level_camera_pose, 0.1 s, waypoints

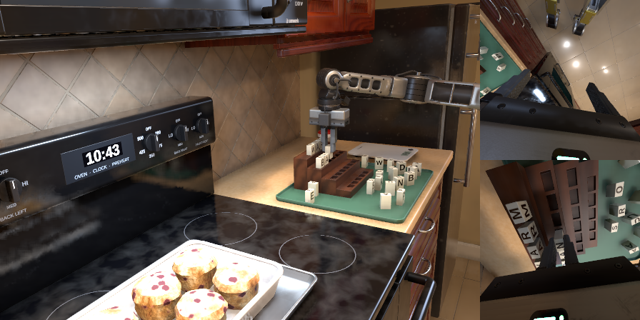R 254 349 1222, 0 100 0, 84 0 -54, 15. L 547 193 785, 0 100 0, 25 0 -97, 110. Camera 470, -2 29 96, 100 6 0
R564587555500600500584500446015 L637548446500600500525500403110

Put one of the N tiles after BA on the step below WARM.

R563587555500600500584500445000 L637548446500600500526500403110
